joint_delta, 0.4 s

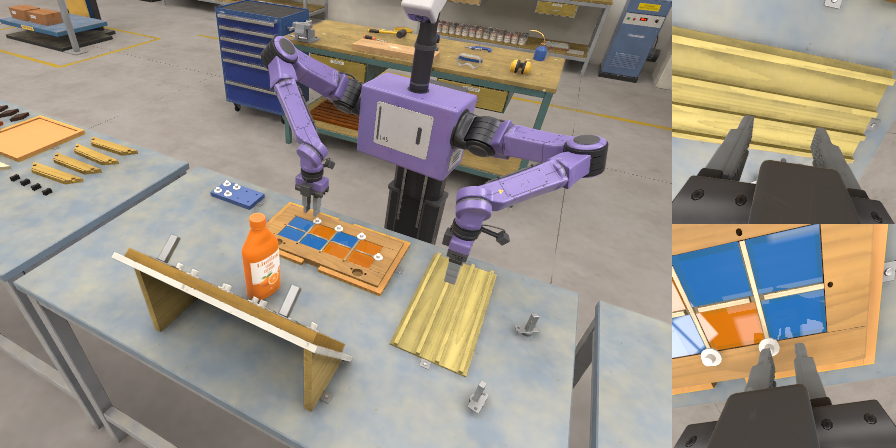R joints 132 31 38 121 -52 -60 75, 412 -144 63, 0 0 -100, 14 -99 0, 25. L joints 140 72 35 116 -52 -93 -19, 440 351 108, 0 0 -100, -99 -14 0, 67. Torso joints 800. Base. Camera 1292 537 865, -66 -44 -61, -58 82 4

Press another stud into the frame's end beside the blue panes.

R555667408491483432368500 L500501500500499500500500 B500500500
